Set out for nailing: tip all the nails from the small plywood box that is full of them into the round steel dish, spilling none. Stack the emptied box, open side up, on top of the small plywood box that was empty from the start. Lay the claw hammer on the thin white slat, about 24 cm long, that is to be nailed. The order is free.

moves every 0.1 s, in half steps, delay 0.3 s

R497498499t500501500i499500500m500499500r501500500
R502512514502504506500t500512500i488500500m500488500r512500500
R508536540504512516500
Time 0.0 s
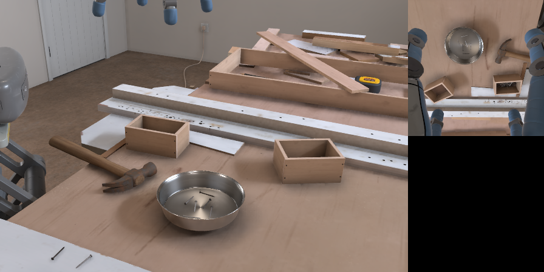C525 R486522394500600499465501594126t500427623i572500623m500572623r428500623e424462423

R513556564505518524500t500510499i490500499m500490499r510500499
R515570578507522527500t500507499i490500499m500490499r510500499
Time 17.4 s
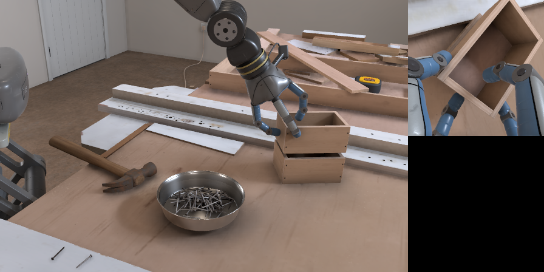C525 R546583439557582505508500400072t500457623i519500618m500542623r470500622e456499438

R497508499m506474493r500507500
R497506499t500518496m503476494r512500495
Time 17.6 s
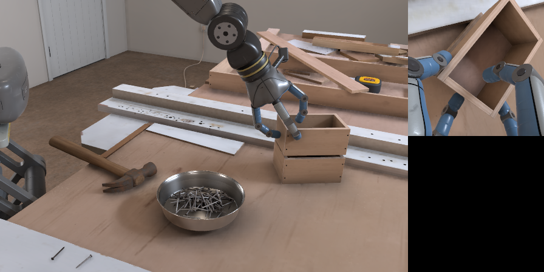C525 R546584439557582505509500400072t500457623i519500618m500542623r470500622e456500438

R497496499m506476494r504500498
Rm506476494r502500499
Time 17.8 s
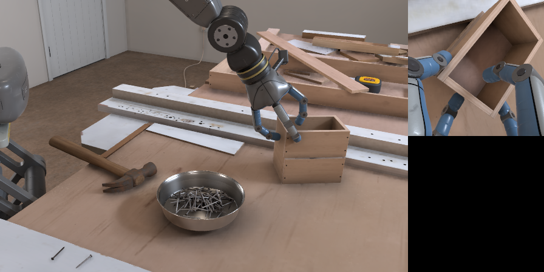C525 R546585439557582505509500400072t500457623i519500618m500542622r470500622e456500438

Rm506476494r500501500
Rm506476494
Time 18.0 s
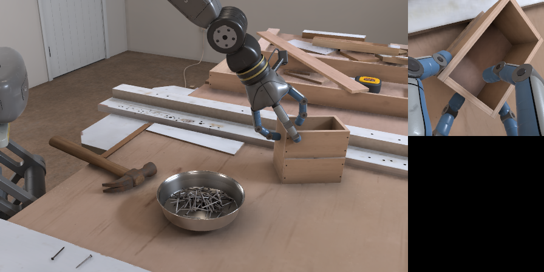C525 R545585439557582505509500400072t500457623i519500618m500542622r473500621e456500438

Rm506476494
Rm506476494r501501500
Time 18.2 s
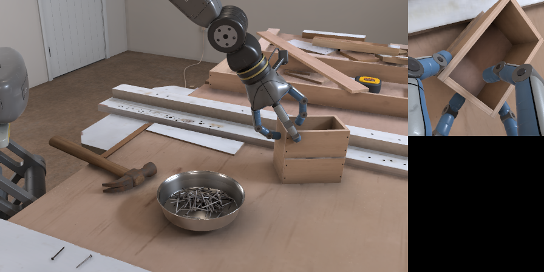C525 R546585439557582505509500400072t500457623i519500618m500542622r472500621e456500438

Rt500510499m503486498
Rt500501500m500499500r501500500
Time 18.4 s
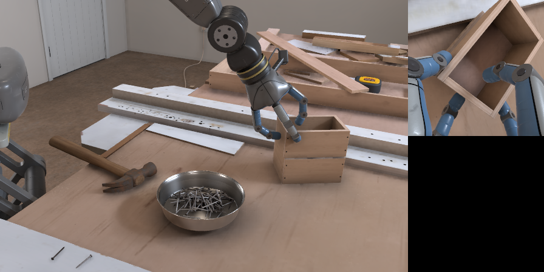C525 R546585439557582505509500400072t500457623i519500618m500542622r472500621e456500438

Rt500498500i502500500m500502500r498500500
Rt500496500i504500500m500504500r496500500
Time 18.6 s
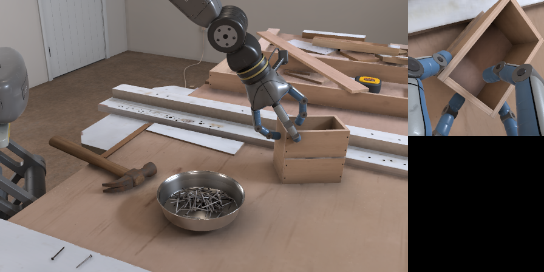C525 R546585439557582505509500400073t500457623i519500618m500543623r472500621e456500438

Rt500491500i516500503m500508500r484500501
Rt500486500i529500505m500514500r477500502
Rt500493500i527500504m500508500
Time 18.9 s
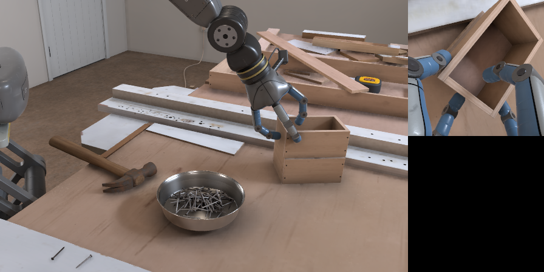C525 R546585439557582505509500400076t500455623i520500618m500545623r471500621e456500438

Rt500499500i520500502m500502500r488500501
Rt500503500i510500500
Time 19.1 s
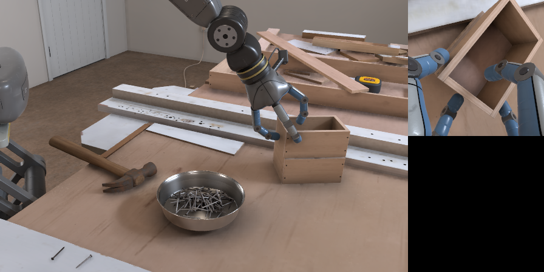C525 R546585439557582505509500400086t500450623i528500620m500549623r463500622e456500438

Rr497500500
hold
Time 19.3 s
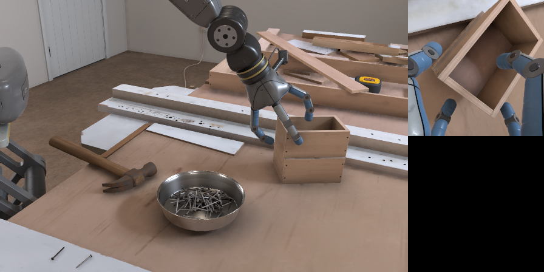C525 R546585439557582505509500400098t500444623i546500623m500555623r450500623e456500438

Ri502500500
hold
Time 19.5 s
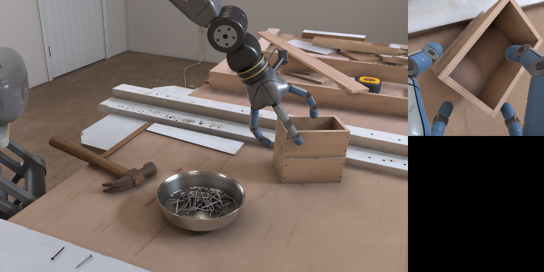C525 R546585439557582505509500400095t500446623i552500623m500554623r447500623e456500438

Ri501500500
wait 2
R488476498
R480450498
R471424497501500502500
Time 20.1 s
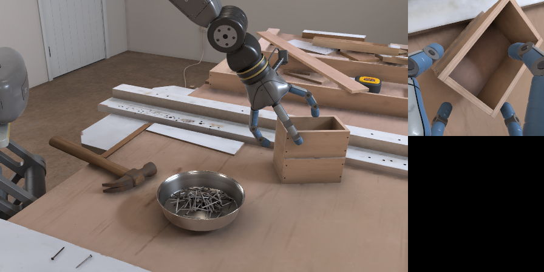C525 R546585439557582505509500400094t500446623i554500623m500554623r447500623e456500438

R459418495500500504500t500506500i495500500m500493500r506500500
R429452494499500513500t500512500i489500500m500487500r512500500
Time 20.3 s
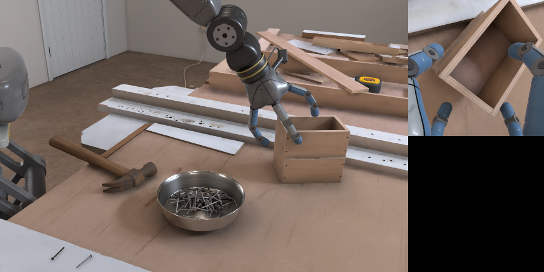C525 R544581439557582505509499400094t500446623i554500623m500554623r447500623e454495438

R399496496498500522500t500511500i488500500m500488500r512500500
R386522495498500527500t500507500i488500500m500490500r511500500
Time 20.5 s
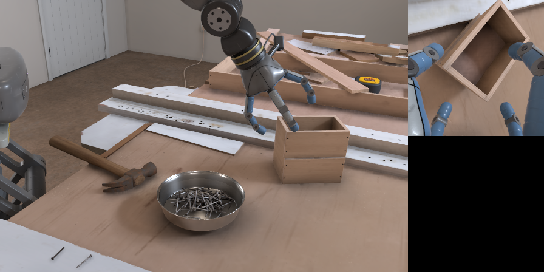C525 R541573438556583505509500400094t500447623i553500623m500553623r447500623e450486438

R383530494499500529500t500504500i495500500m500495500r505500500
R383532494499500529500t500504500i496500500m500496500r504500500
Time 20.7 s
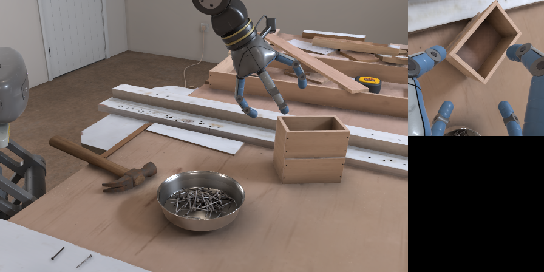C525 R532570438551586504509500400078t500454623i547500623m500546623r454500623e446479438

R383532494496500528500t500502500i497500500m500497500r503500500
R381532494495500526500t500507499i488500498m500489498r511500498
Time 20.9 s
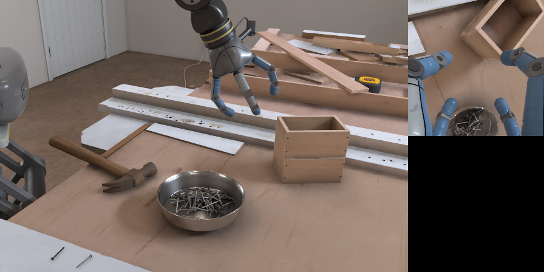C525 R519573437543590504509500400069t500458623i541500623m500540623r459500623e442475437

R381532494497500525500t500504499i495500499m500495499r505500499
R381530494498500527500t500501500i501500500m500502500r498500500
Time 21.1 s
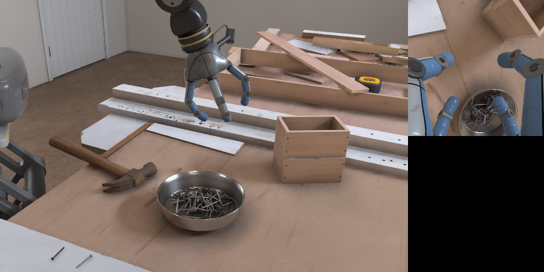C525 R507576437533594503509500400065t500461623i539500623m500539623r461500623e440472437

R383528494500500526500t500498501i505500501r495500501
R394526494498500522500
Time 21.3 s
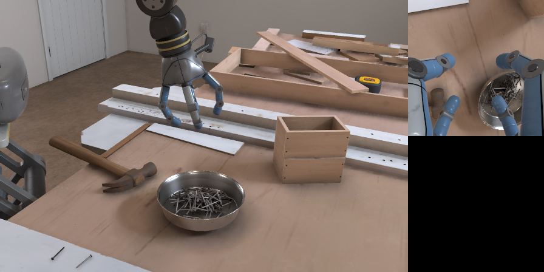C525 R494580437525597501509499400057t500464623i534500623m500534622r466500622e437470437

R405522495498500520500
R421516497499500518500
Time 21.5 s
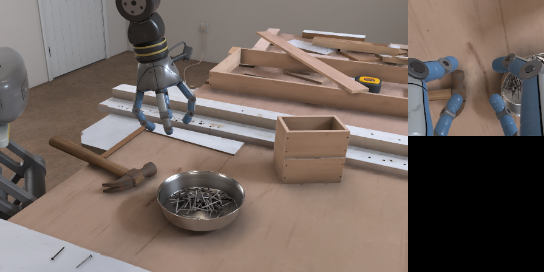C525 R481584436516599501509499400057t500464623i535500623m500535622r465500623e436468437

R438512497501500513500
R464506497500500506500
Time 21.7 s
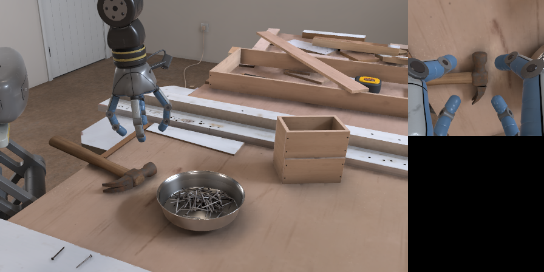C525 R469587436508600500509499400061t500463623i537500623m500537623r463500623e435468437

hold
hold
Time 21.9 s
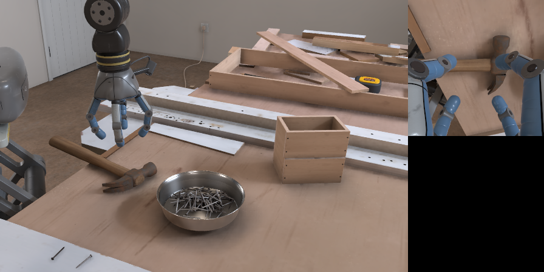C525 R461588435502600500509500400062t500463624i537500623m500538623r463500623e435468437

hold
hold
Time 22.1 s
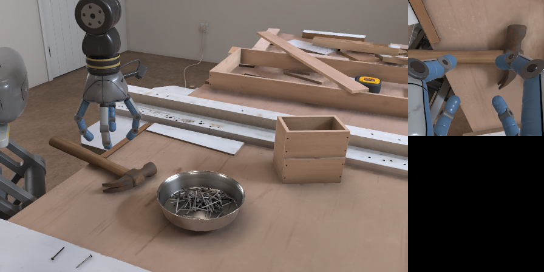C525 R458589435501600500509500400062t500463624i537500623m500538623r463500623e435468437

R502524499501500502500
R504548500
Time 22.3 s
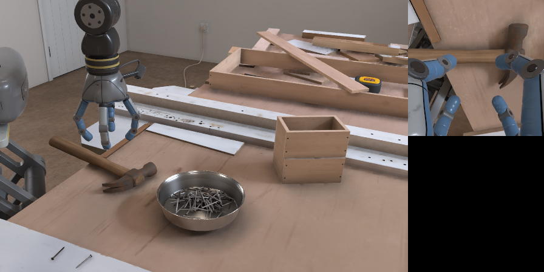C525 R458589435500600500509500400062t500463624i537500623m500538623r463500623e435468437

R503554501
R500548500
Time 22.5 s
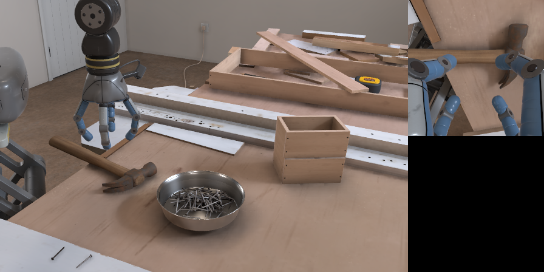C525 R459591435500600500509500400062t500463624i537500623m500538623r463500623e437469437

R499540498
R499532498
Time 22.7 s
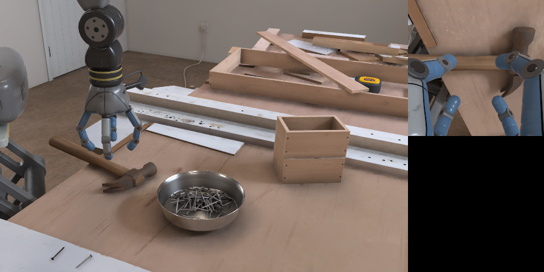C525 R459597436499600500509500400062t500463624i537500623m500538623r463500623e442474437

R497524499
R497518499
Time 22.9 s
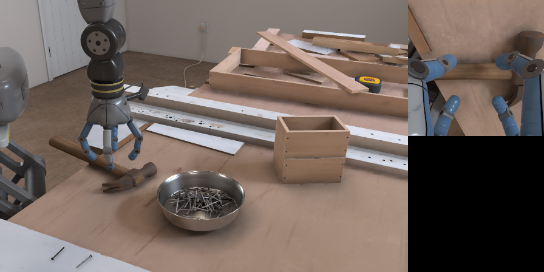C525 R459602436499600500509500400062t500463624i537500623m500538623r463500623e445478436

R497510499
hold
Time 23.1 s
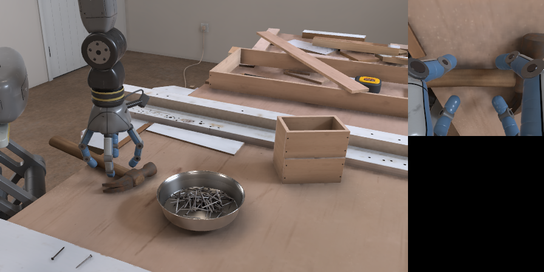C525 R459605436499600500509500400062t500463624i537500623m500538623r463500623e447481436

hold
hold
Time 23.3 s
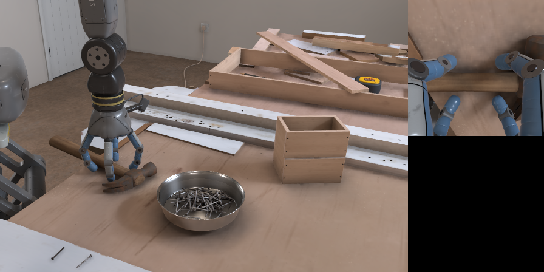C525 R459607436499600500509500400062t500463624i537500623m500538623r463500623e447482436

Rt500506500i495500500m500496501r505500500
hold
Rt500506500i495500500m500495500r505500500
Rt500506500i495500500m500495500r505500500
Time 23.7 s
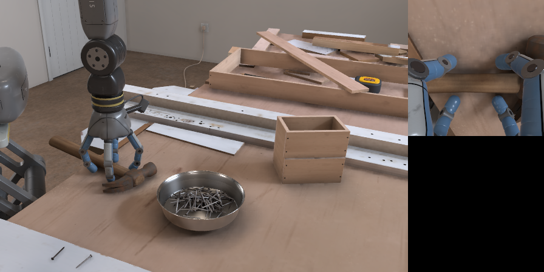C525 R459607436499600500509500400061t500463624i537500623m500538623r463500623e448482436

Rt500506500i495500500m500494500r505500500
Rt500506500i495500500m500495500r505500500
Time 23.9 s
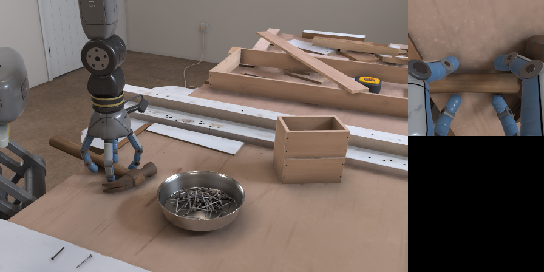C525 R459607436499600500509500400054t500468624i534500623m500535623r466500623e448482436

Rt500506500i495500500m500495500r505500500
Ri495500500m500494500r505500500
